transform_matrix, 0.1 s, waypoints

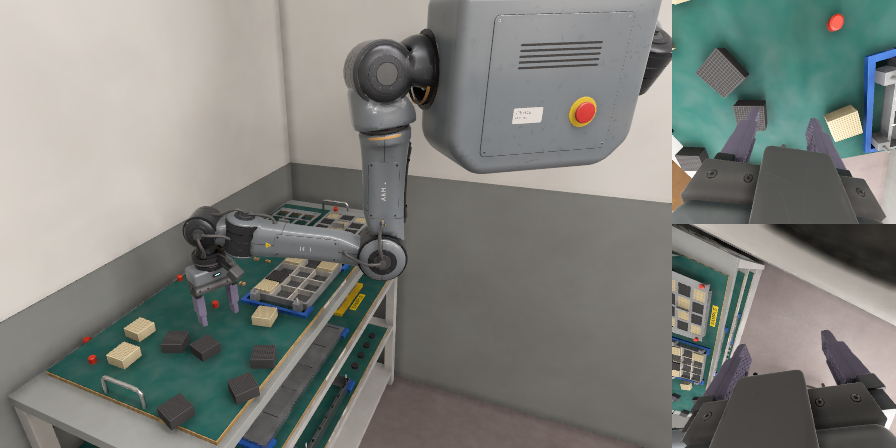R 560 -173 399, 0 0 -100, 0 -100 0, 94. L 123 582 79, 0 0 -100, 48 -88 0, 63. Base. Camera -725 455 656, 90 -15 -41, -18 -98 -3
right matrix: 1.000 0.000 0.000 0.560 0.000 -1.000 0.001 -0.173 0.000 -0.001 -1.000 0.399; gripper: 0.094
left matrix: 0.877 0.480 -0.002 0.123 0.480 -0.877 -0.002 0.582 -0.002 0.001 -1.000 0.079; gripper: 0.063
base: 0.000 0.000 0.000

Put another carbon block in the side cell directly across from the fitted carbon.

right matrix: 1.000 0.000 0.000 0.559 0.000 -1.000 0.000 -0.173 0.000 0.000 -1.000 0.398
left matrix: 0.791 0.612 -0.004 0.083 0.612 -0.791 0.002 0.610 -0.002 -0.004 -1.000 0.070
base: 0.000 0.000 0.001
